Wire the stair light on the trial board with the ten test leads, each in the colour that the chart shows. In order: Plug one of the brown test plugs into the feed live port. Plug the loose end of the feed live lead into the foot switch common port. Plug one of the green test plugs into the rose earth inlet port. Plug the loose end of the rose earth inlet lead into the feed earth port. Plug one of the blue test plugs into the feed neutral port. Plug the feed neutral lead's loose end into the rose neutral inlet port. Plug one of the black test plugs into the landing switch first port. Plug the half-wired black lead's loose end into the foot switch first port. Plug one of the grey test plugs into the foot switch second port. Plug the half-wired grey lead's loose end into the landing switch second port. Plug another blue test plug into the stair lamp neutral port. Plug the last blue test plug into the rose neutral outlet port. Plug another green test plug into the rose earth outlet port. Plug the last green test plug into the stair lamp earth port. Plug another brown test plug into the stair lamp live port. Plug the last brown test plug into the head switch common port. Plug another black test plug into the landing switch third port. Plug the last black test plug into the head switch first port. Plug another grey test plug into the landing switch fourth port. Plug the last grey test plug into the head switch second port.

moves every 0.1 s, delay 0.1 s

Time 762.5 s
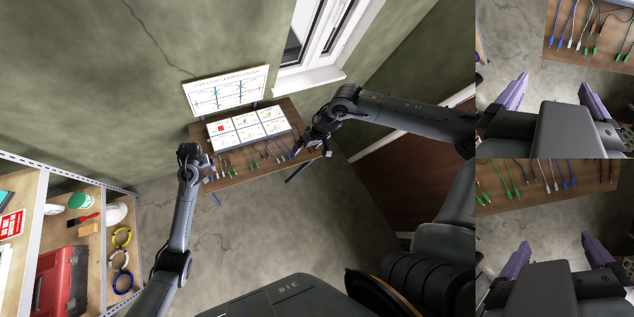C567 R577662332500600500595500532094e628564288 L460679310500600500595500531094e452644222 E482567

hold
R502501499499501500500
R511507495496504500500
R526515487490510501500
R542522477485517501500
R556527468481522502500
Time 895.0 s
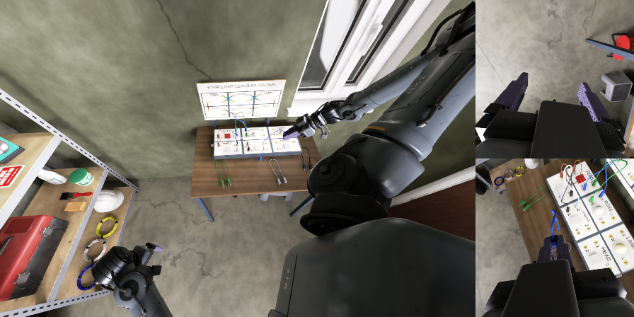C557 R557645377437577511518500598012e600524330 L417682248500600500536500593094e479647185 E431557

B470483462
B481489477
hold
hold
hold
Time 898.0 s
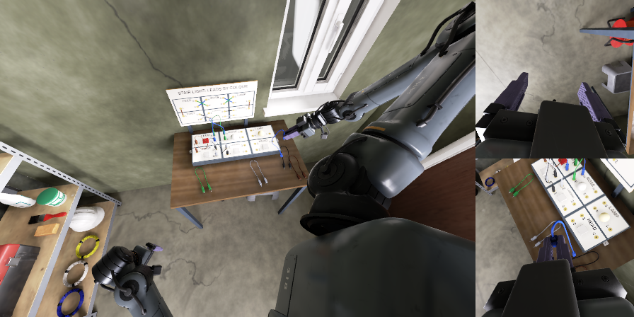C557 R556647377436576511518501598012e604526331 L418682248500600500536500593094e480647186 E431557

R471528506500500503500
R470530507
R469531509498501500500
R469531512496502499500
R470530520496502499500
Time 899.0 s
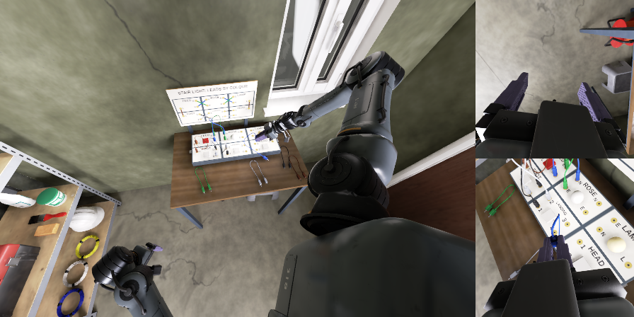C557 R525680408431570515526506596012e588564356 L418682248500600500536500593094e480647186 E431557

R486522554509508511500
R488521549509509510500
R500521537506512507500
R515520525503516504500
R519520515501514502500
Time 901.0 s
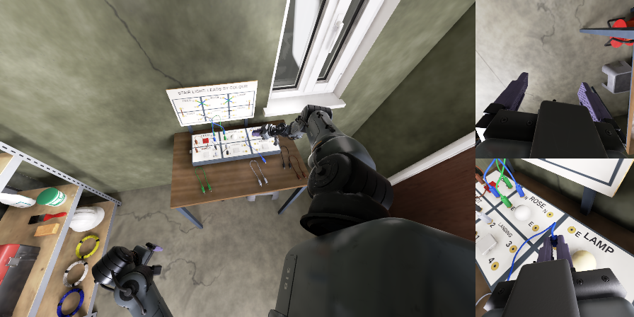C557 R527700430430558541550500587012e569600356 L418682248500600500536500593094e480647186 E431557

hold
R500507500
R500512500
R500513500
R500514500
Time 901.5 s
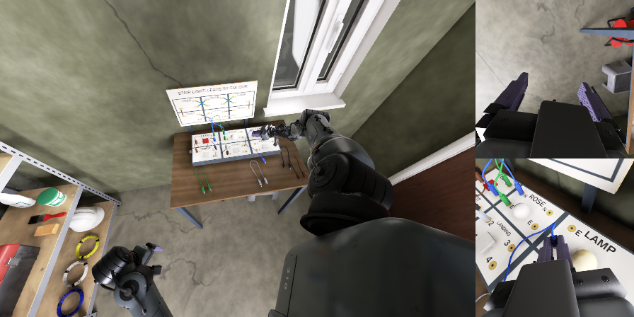C557 R527702430429557540549500587012e568605354 L418682248500600500536500593094e480647186 E431557

R500511500
R500510499
R500506500
R500503500
R500502500499501498500
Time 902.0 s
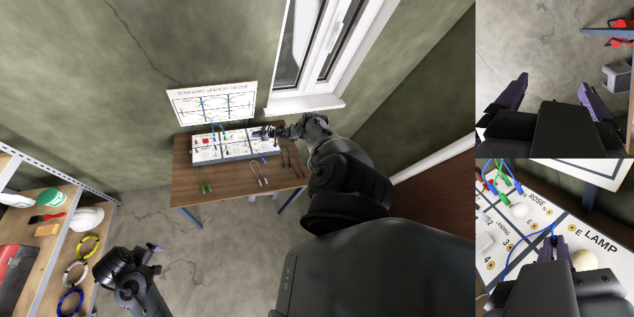C557 R527702430429558541550500587012e569605354 L418682248500600500536500593094e480647186 E431557

hold
hold
R500502500499500499510
R500502500499500499509
hold
hold
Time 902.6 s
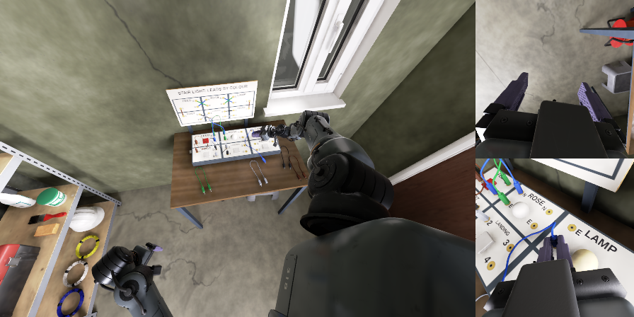C557 R526702430429558540550500587013e568605355 L418682248500600500536500593094e480647186 E431557

hold
R500500500
R502498499
R509491494
R517483489500501499507
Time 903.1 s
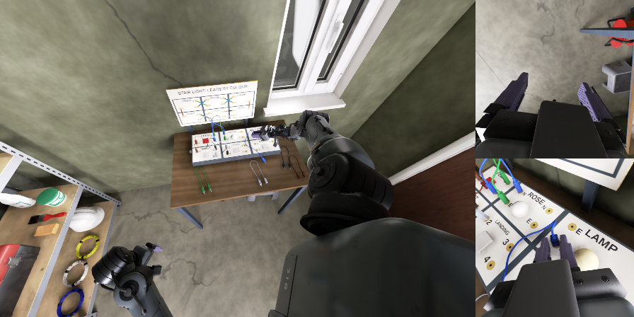C557 R527702429430559540550500587021e570601356 L418682248500600500536500593094e480647186 E431557

R519481483497502496500
R516483476493502492500
R512486468490503489500
R509489459487505485500
R506491453483506481500
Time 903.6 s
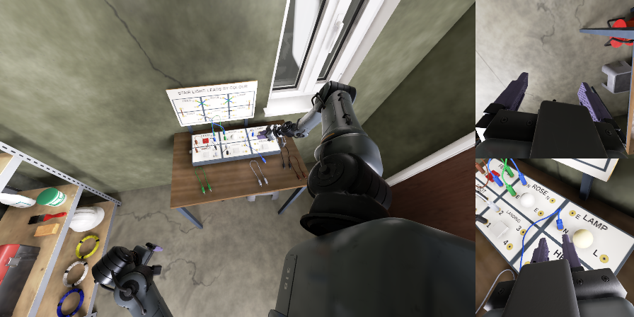C557 R536692414444575536556503583028e583572358 L418682248500600500536500593094e480647186 E431557

R504494454481506478500
R505498459481506477500
R505503467480506477500
R504508474480507476500
R503512480481507476500
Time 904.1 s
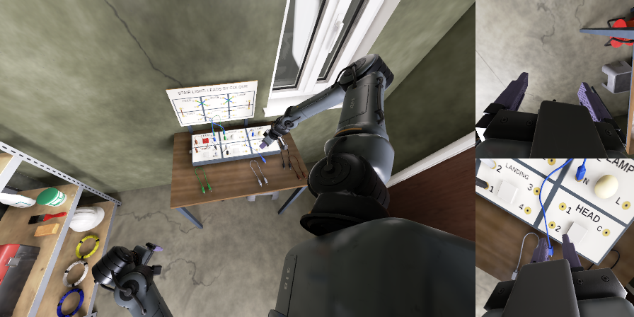C557 R539692395479597512566505575028e585564357 L418682248500600500536500593094e480647186 E431557

R502514484481507477500
R501514488483507479500
R500513491487506483500
R500508495492503491500
R500503498497501497500
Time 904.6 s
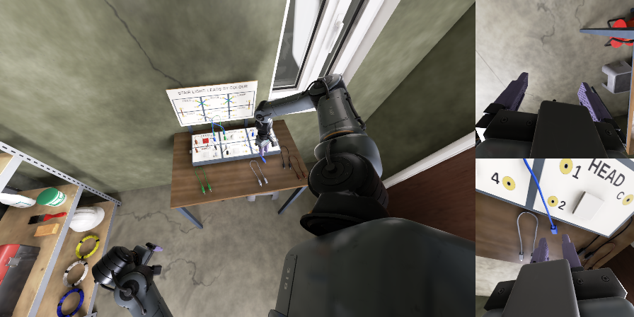C557 R540698387515597483575500566028e569581362 L418682248500600500536500593094e480647186 E431557

hold
hold
hold
hold
hold
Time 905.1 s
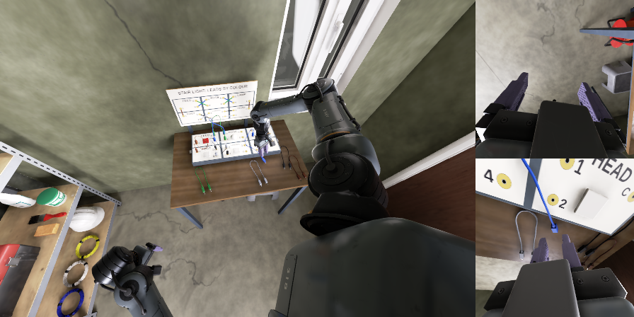C557 R540699387516597482575500566028e568581362 L418682248500600500536500593094e480647186 E431557

hold
R501512498503502497500
R502524496505503495500
R503526494505503496500
R503522496504502497500
R504517498502501498500
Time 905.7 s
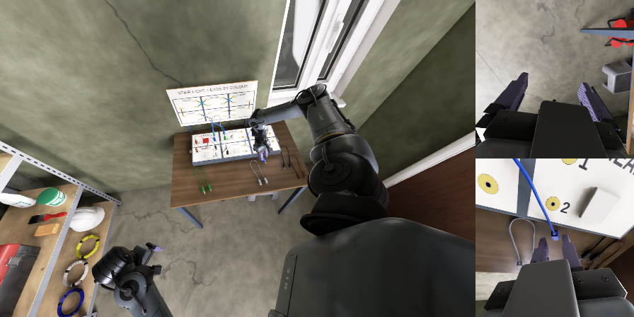C557 R541709385521597488577491563028e565587362 L418682248500600500536500593094e480647186 E431557

R502513498
R502507499
hold
R500500501
R500500500500500500472
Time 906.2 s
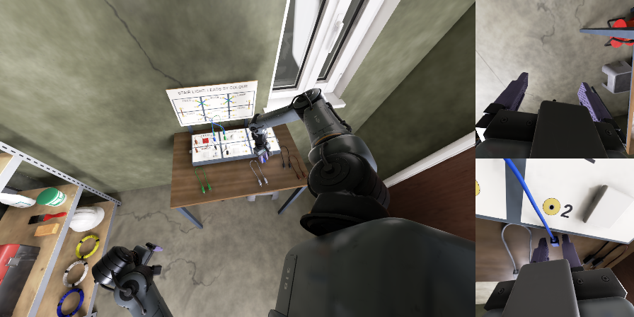C557 R542712385522597488578490562028e564589361 L418682248500600500536500593094e480647186 E431557

R500500500
hold
hold
hold
hold
hold
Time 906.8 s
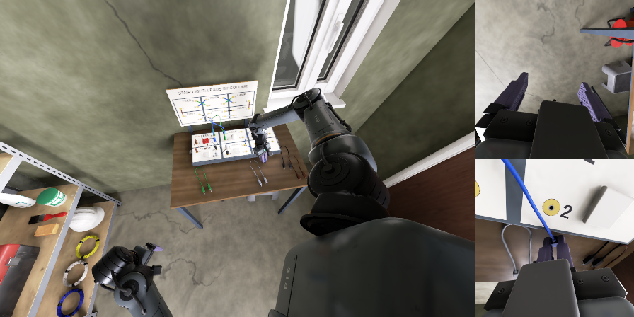C557 R542712385522597488578490562012e564589361 L418682248500600500536500593094e480647186 E431557

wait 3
R499488501
R498475503502501501500
R494469510506503503500
R488468517510504505500
R480469526515507509500
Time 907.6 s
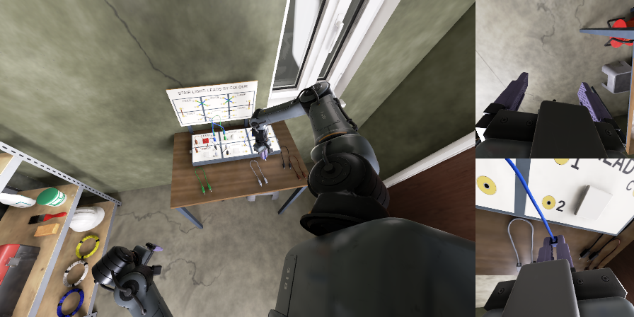C557 R539700389517598496580488558012e570580362 L418682248500600500536500593094e480647186 E431557

R474470535520509512500
R472474538522510513500
R472478539523510513500
R472484539523510513500
R472491539523510513500
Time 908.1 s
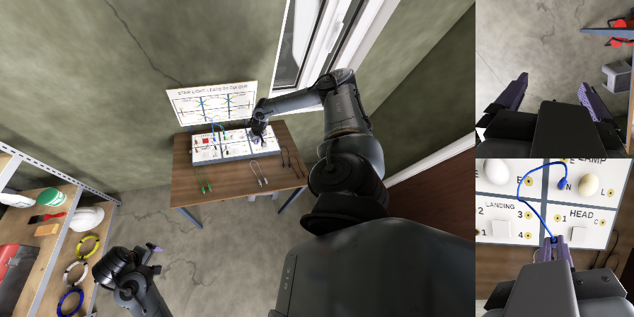C557 R525687408499595531591488540012e577572361 L418682248500600500536500593094e480647186 E431557

R472497538523509512500
R472502538523509512500
R474507537521509511500
R478511536517507509500
R485515533511504506500e476525501
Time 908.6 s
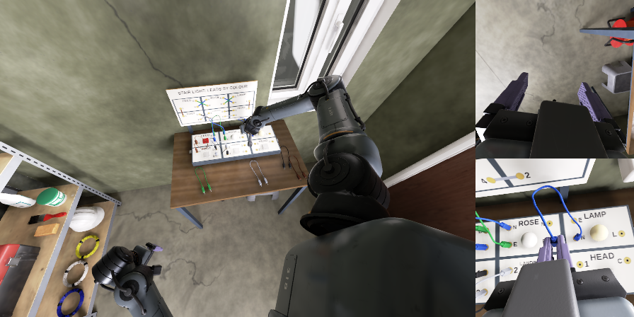C557 R509688431488572569598499518012e569583362 L418682248500600500536500593094e480647186 E431557

R492519528
R495519519502500501500
R499519508
R500513502
hold
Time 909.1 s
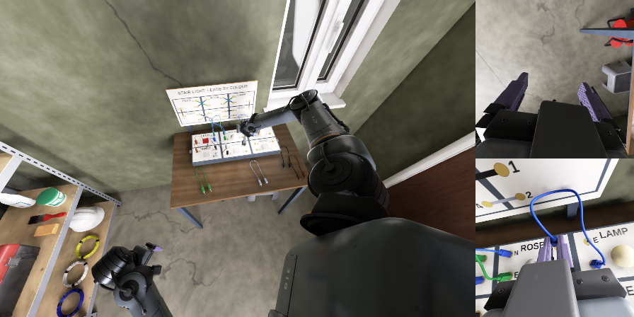C557 R507696439487568572599501517012e560592361 L418681248500600500536500593094e480647186 E431557

hold
hold
R500504500500500499500
R500508500
R500509499
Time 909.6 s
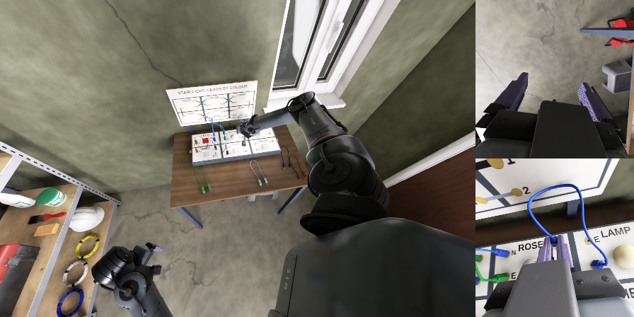C557 R507698439488568572599500517012e559593361 L418681248500600500536500593094e480647186 E431557

R500508499
R500505500
hold
hold
R501507499
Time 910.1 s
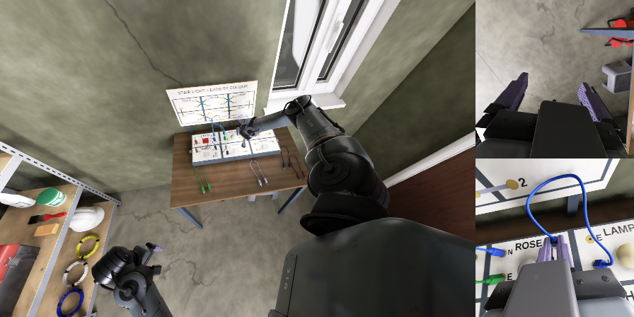C557 R507700439488568573599500517012e558595360 L418682248500600500536500593094e480647186 E431557

R501512499
R501513500
R500513500
R501511499
R501510499
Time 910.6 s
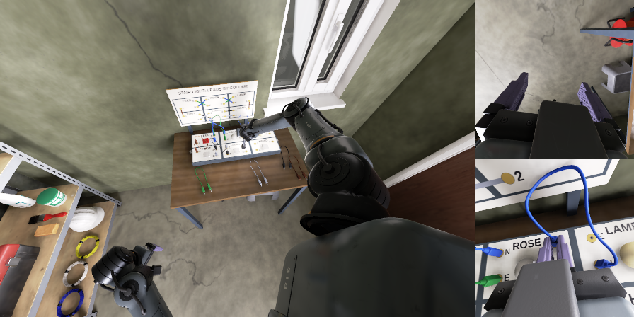C557 R507703439488567573599500517012e557597359 L418682249500600500536500593094e480647186 E431557

R501507499
R501503499
R501502499
hold
hold
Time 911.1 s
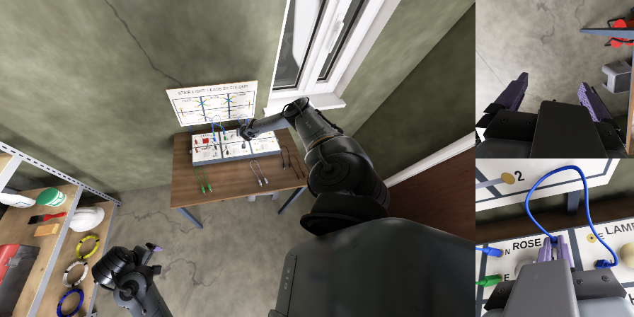C557 R507702439488567573599500517012e557597360 L418681248500600500536500593094e480647186 E431557

R501502499499500500510
R501502499499500500509
hold
hold
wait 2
R500494495
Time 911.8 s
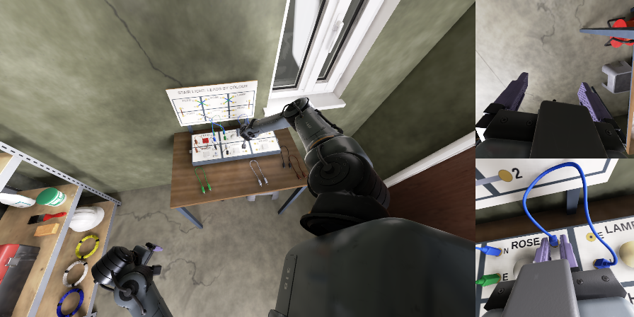C557 R507703439488568572599500517021e557597360 L418681248500600500536500593094e480647186 E431557

R502484486
R504478477500499500507
R506477468
R507481457497498501500
R508485446492496502500
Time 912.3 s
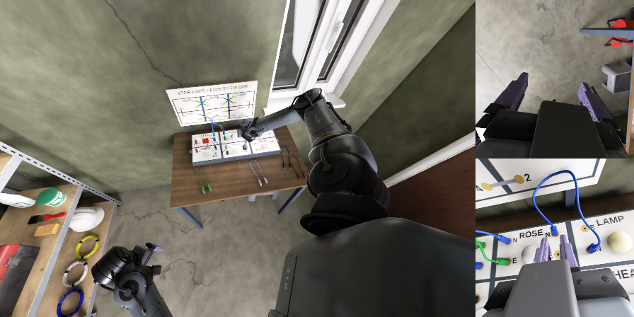C557 R509692424486569571598501519026e569584361 L418681248500600500536500593094e480647186 E431557

R508488440487495501500
R505490437482494498500
R503492436478493495500
R502493436475493493500
R499495440474494491500
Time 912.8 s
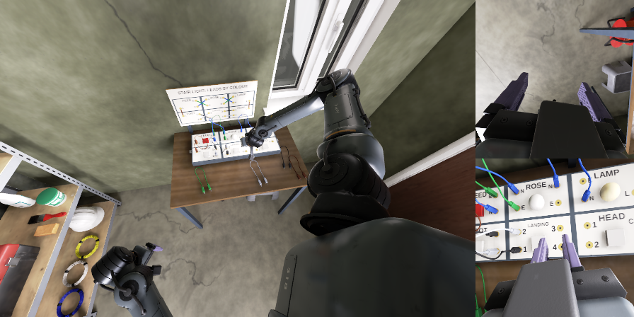C557 R512687393483587546596504528028e579571360 L418681248500600500536500593094e480647186 E431557

R494497446472496488500
R488500454471497487500
R484501463471499487500
R483505469472499487500e456530506
R481510473471499487500e447532503
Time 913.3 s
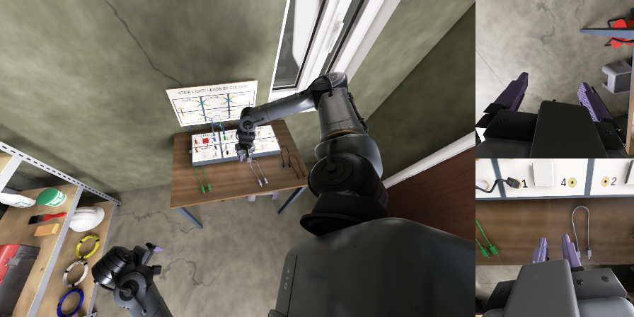C557 R507686368502600496594500533028e565581363 L418681248500600500536500593094e480646186 E431557

R482515478473499489500e443532499
R486520484477499491500e443528494
R490524488480499493500e440523490
R491524492483499495500e440523484
R494523497487499496500e441524477
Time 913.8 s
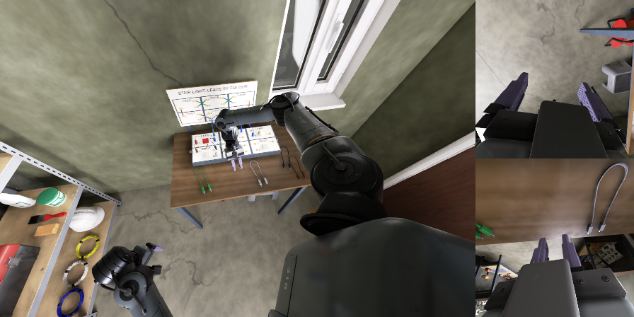C557 R499697358519586453593499536028e533596358 L418682248500600500536500593094e480647186 E431557

R497519500492499498500e451521476
R497509502e475512486
hold
hold
hold
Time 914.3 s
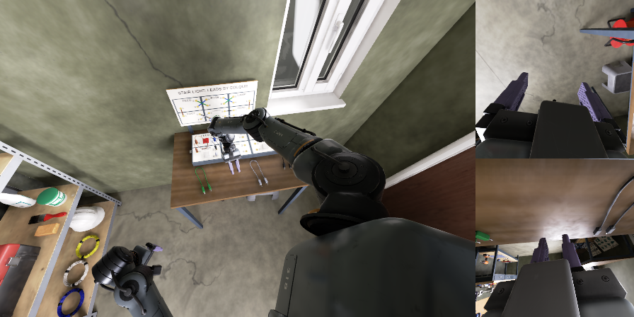C557 R498703358522580445593500537028e520601352 L418682248500600500536500593094e480647186 E431557

B503501502
B512507509
B525515519
B536521528
B541524532
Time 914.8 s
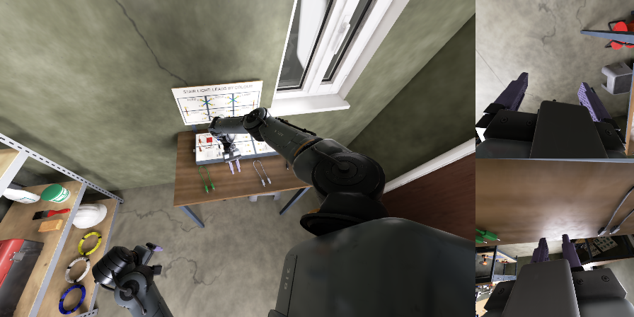C557 R498703358522580445593500537028e520601352 L418682248500600500536500593094e480647186 E431557

B539522530
B530517523
B516509513
hold
hold
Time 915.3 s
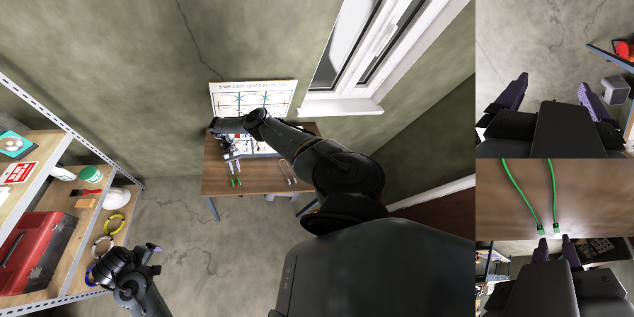C557 R497703358522581445593500537028e521602352 L417681248500600500536500593094e480647186 E431557

R503500501
hold
hold
hold
R501502499
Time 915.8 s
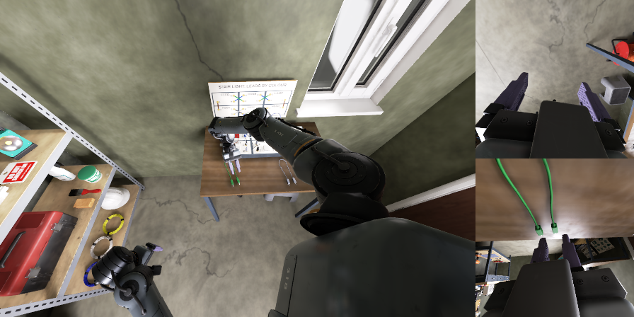C557 R498703358522581445593500537028e521601352 L418682248500600500536500593094e480647186 E431557

R502510494500501500500
R505518488500502500500e509502503
R507521486500502500500e510501503
R506518489500502500500e507504501
R504514491
